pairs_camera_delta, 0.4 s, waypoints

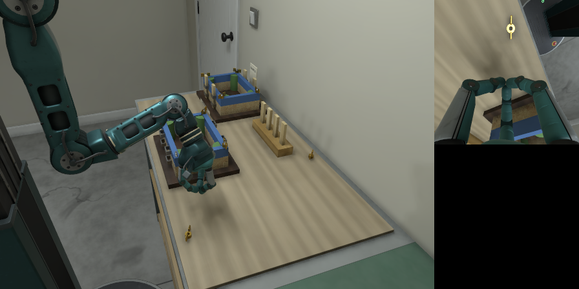R -52 123 900, 1 83 56, -76 -36 55, 2, tips 0 -11 149, 7 4 148, -8 5 148. Base. Camera 709, -2 -83 -56

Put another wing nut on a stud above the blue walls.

position x=-22 y=+72 z=-37 rotation rx=-0.1 ry=-0.3 rz=-0.5 grip=+17 thumb thumb_x=+0 thumb_y=-7 thumb_z=+3 index index_x=+8 index_y=+5 index_z=+4 middle middle_x=-8 middle_y=+4 middle_z=+4 | base forward=+0 left=+0 turn_left=+0.0
